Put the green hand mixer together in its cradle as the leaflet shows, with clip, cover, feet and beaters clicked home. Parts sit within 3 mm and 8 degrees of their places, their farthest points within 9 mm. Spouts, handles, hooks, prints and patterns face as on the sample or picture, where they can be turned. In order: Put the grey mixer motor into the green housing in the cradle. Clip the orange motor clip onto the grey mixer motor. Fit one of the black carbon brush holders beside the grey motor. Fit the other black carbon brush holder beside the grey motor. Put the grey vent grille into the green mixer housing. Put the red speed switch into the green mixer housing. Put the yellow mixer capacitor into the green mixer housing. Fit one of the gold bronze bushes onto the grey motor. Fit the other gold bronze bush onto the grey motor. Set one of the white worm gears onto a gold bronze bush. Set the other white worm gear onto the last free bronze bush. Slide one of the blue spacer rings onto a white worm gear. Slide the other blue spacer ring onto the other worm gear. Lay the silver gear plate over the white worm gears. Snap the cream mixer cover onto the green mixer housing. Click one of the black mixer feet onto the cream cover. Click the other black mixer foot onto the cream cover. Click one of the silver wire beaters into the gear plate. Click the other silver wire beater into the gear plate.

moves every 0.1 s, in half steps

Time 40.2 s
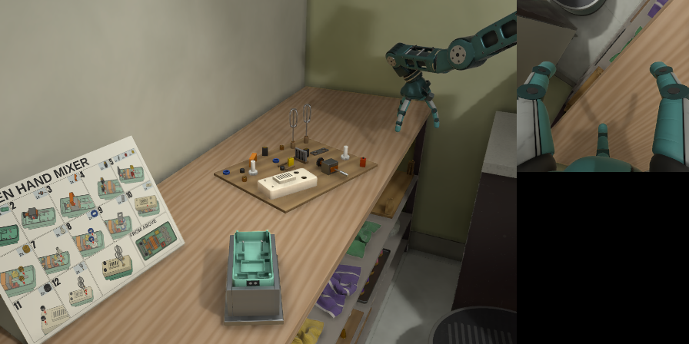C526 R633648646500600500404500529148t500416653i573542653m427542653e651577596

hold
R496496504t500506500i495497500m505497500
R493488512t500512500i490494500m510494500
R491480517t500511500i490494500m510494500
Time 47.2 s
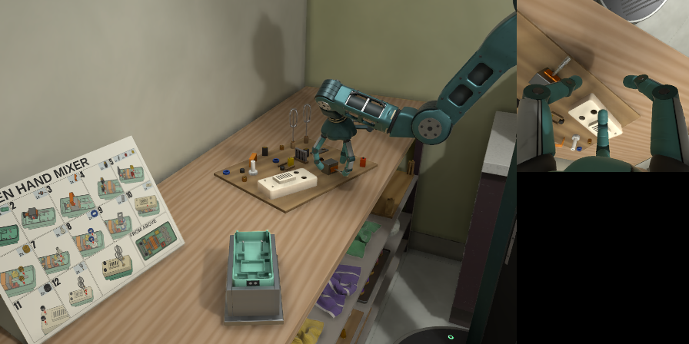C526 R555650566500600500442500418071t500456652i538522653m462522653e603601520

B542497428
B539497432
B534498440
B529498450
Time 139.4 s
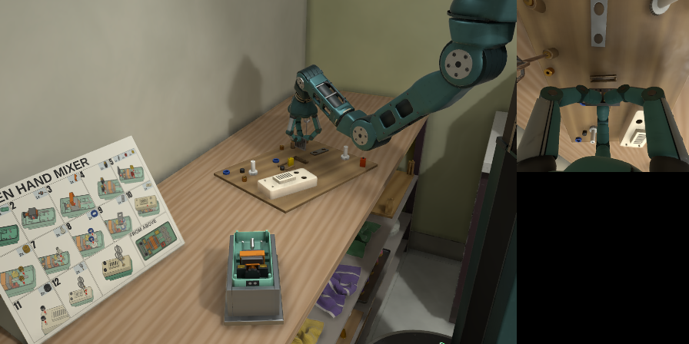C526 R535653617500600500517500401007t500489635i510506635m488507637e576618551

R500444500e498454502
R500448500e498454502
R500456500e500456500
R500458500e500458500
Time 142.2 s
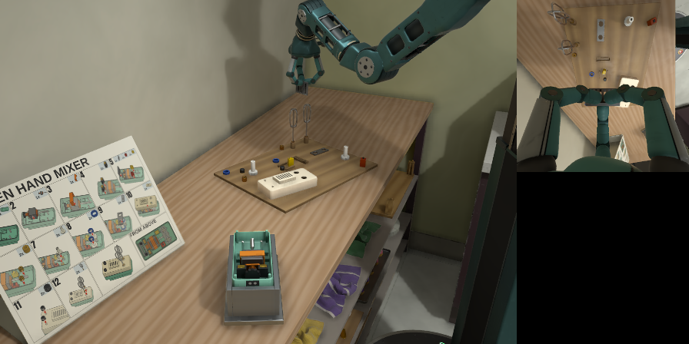C526 R534605616500600500517500401007t500489635i510506635m488507637e575573551

R469486456500492500500
R449498427500488498500
R442504408500486498500
R444508401500486500500
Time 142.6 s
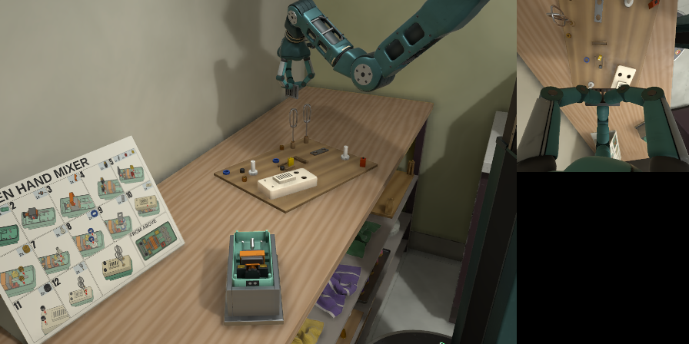C526 R524604601500600500525500403007t500489635i510506635m488507637e571576544

R447508399500484500500
R453508399500484500500
R457508399500486500500
R457510397498486500500
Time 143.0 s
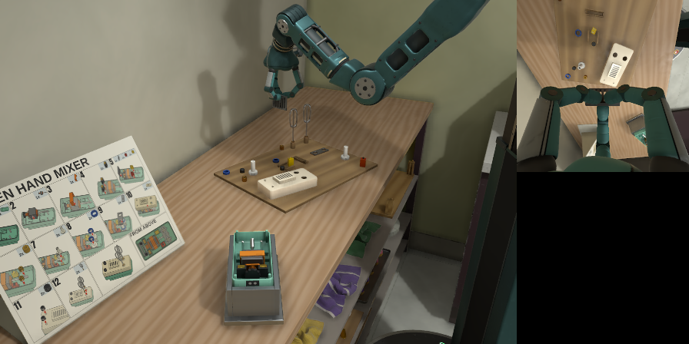C526 R515605582500600501535501406007t500489635i510506635m488507637e569581533

R459512396498484500500
R461512396498484500500
R463512394500484500500
R465514394500484500500
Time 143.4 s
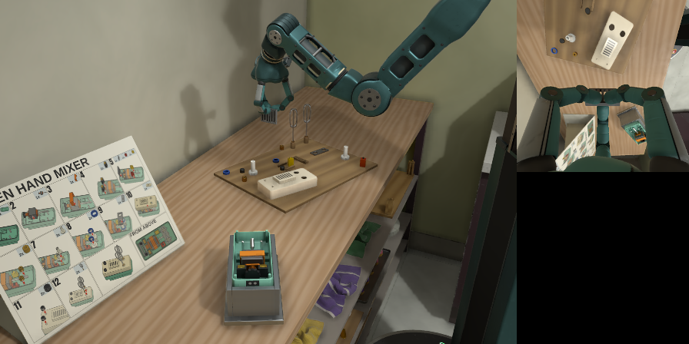C526 R506608557500600501546501411007t500489635i510506635m488507637e568584522

R467516394500484500500
R469516396498484500500
R471518394498482500500
R473518394500482500500
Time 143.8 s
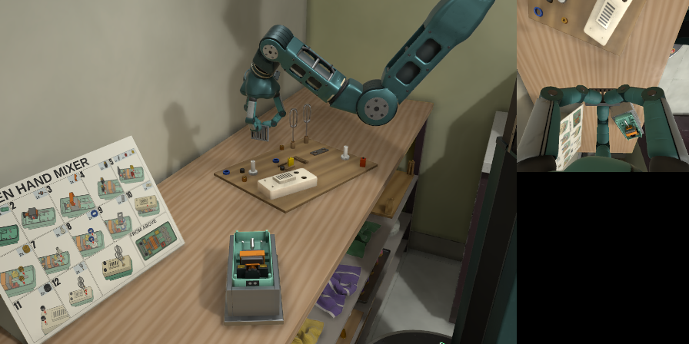C526 R500612535500600501557501418007t500489635i510506635m488507637e567586512

R475518391500484500500
R477520393500484500500
R481520393498484500500
R483520391498484500500
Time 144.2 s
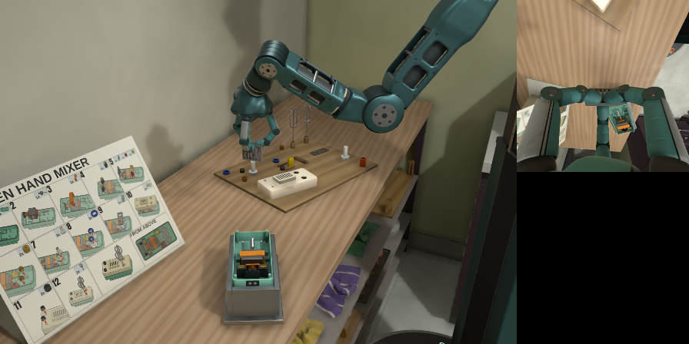C526 R496615516500600501565501424007t500489635i510506635m488507637e567586502

R485520391500484500500
R487522391500484500500
R487522391500484500500
R489522392500486500500
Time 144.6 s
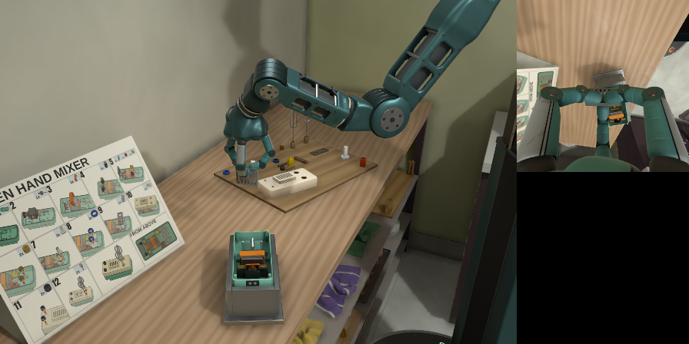C526 R493621490500600502574501433007t500489635i510506635m488507637e566585492

R491524392500486500500
R495524392498486500500
R497524390498486502500
R501524392500486502500
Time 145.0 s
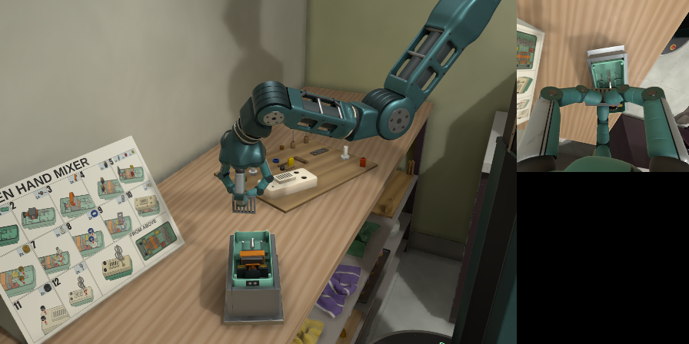C526 R492626467500600502581501441007t500489635i510506635m488507637e565582483

R505524391500486500500
R511524391500486500500
R517526395498486500500
R522528402498486500500
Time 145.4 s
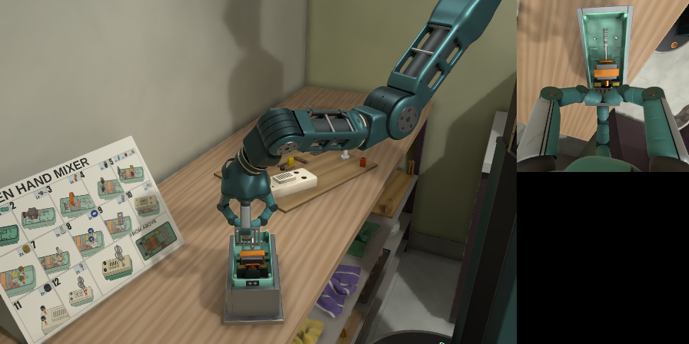C526 R494631445500600502586501449007t500489635i510506635m488507637e565578472

R518534433498490500500
R510534467
R503534492
R500526500
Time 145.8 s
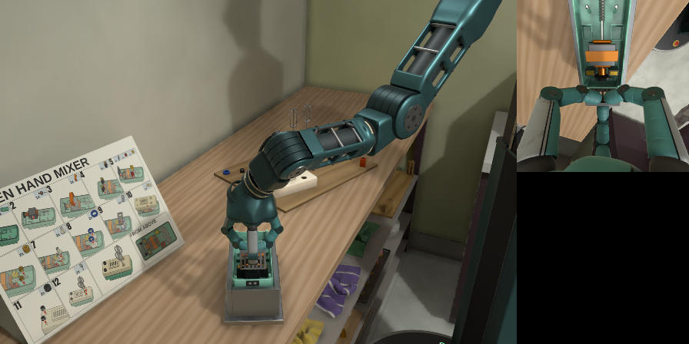C526 R496638438500600502588501452007t500489635i510506635m488507637e565575467

R500516502
hold
hold
hold
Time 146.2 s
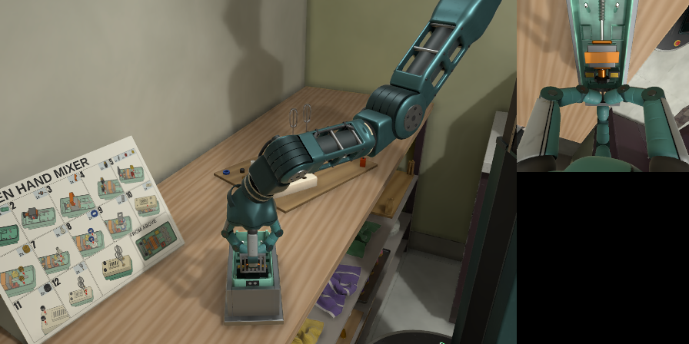C526 R496640438500600502588501452007t500489635i510506635m488507637e565576467

R498508500500498500500
R496516500
R498520502
R500520500500500502500
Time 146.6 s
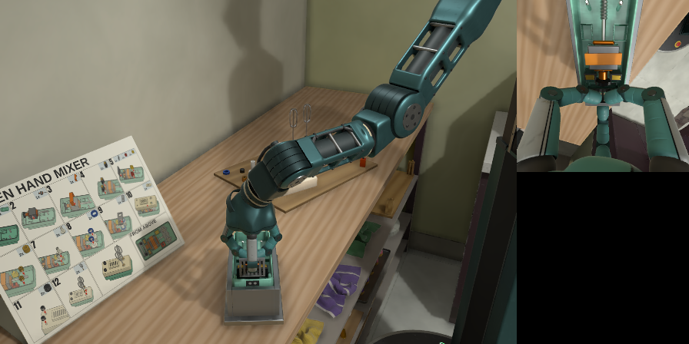C526 R496643438500600502588501453007t500489635i510506635m488507637e565575467

R500522500
R500522500
R500520500
R500520502
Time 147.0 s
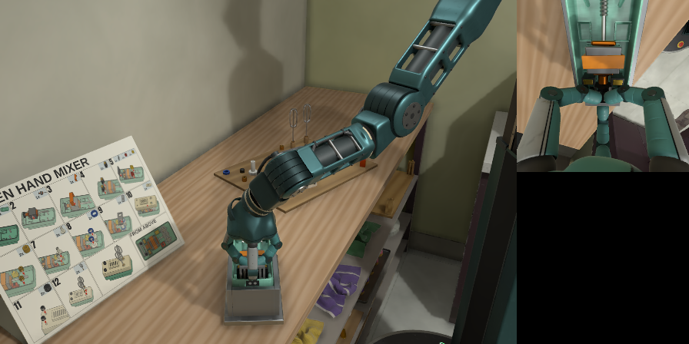C526 R496647438499600502588502453007t500489635i510506635m488507637e564574466

R500512500
hold
hold
hold
R500502500
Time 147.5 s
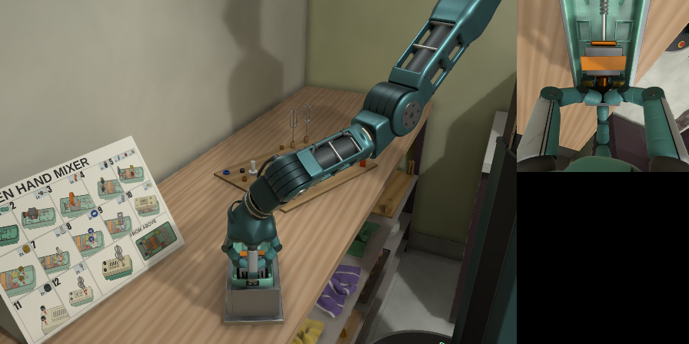C526 R496648438499600502588502453007t500489635i510506635m488507637e564574466

R500506500t500502498
Rt500500499i498499498m505497496
Rt500497500i502501500m501500498
Rt500494502i505503502m497502500
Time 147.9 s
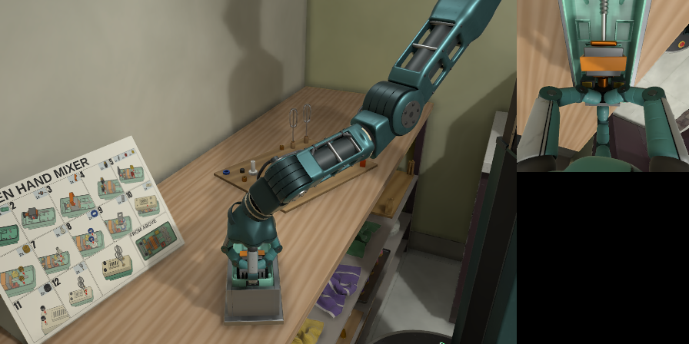C526 R496649438499600502588502453009t500487635i510506635m488507636e563573466

Ri505503502
Rt500495502i505503502m497502500
hold
R500502502i503502501
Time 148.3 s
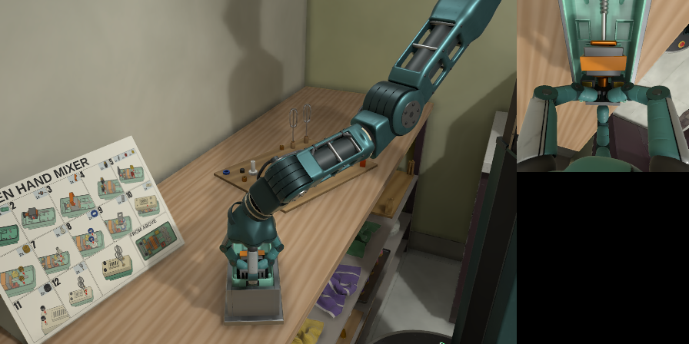C526 R496649438499600502588502453018t500482637i515508636m485509636e563573466

Rt500501500i502501501m500500501
hold
Ri502501502m501500500
R500498500t500497500i505503502m498501500
R500488500t500493500i508505502m495503500
R498474504500502500500i506503500
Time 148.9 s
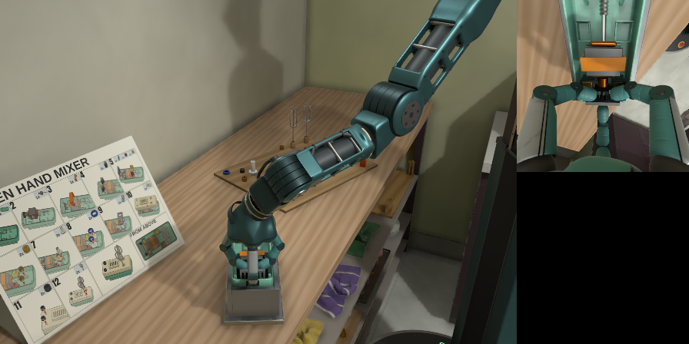C526 R496649438499600502588502453022t500481637i518510637m484509637e564574466

R495466520500506500500t500497500i502501499m496502500
R493468545500514500500i499499499
R489480577502524500500
R489490603502532500500
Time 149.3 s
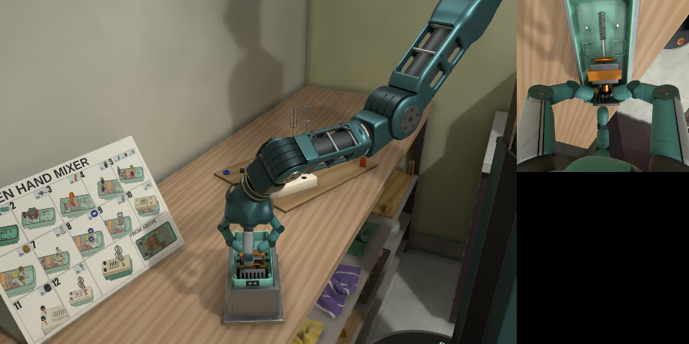C526 R495642447499600502583502444031t500476637i521512637m480512637e565577471

R493496615502536500500
R499496616500536500500
R507496614500536500500
R513496613502538500500
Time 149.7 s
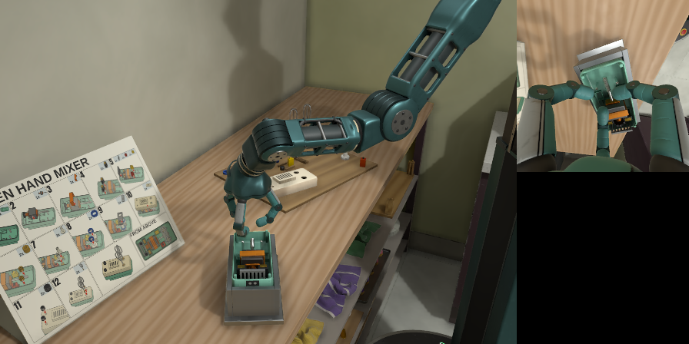C526 R494641468499600502568502427031t500476637i521512637m479512637e567583482

R519496613502538502500
R523496613502540502500
R529498612500540500500
R531498610500542500500
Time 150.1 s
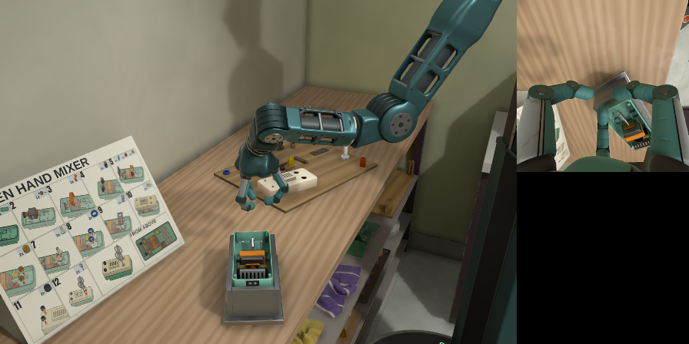C526 R498641491499600503545503411031t500476637i521512637m479512637e571588492

R537498608500542500500
R541498608502544500500
R545500607502546500500
R547500603502546500500
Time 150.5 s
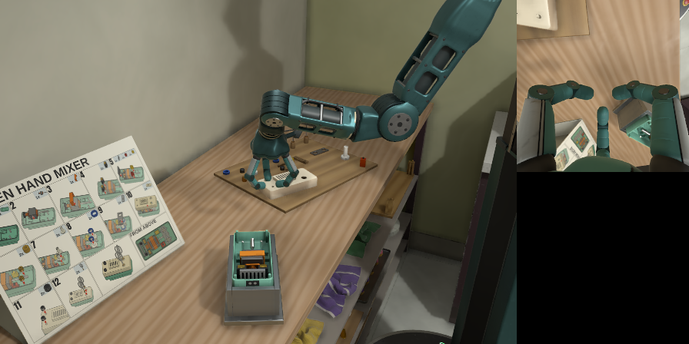C526 R506640514500600503516503401031t500476637i521512637m479512637e575591501

R551502603502546500500
R553502601502548500500
R555502601502550500500
R558504598500550502500
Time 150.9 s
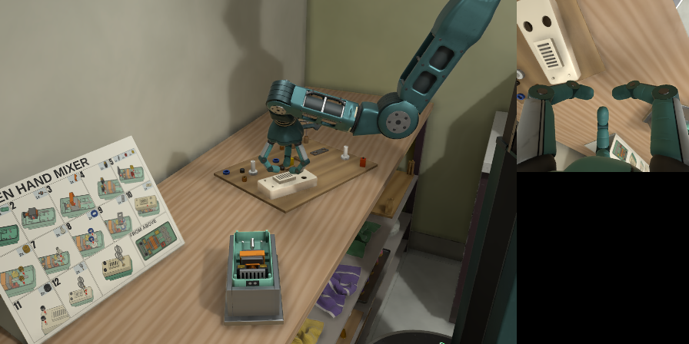C526 R518641538500600503477503403031t500476637i521512637m479512637e578592508

R560504596500552502500
R564506594502554502500
R566506594502554500500
R568508592502554500500
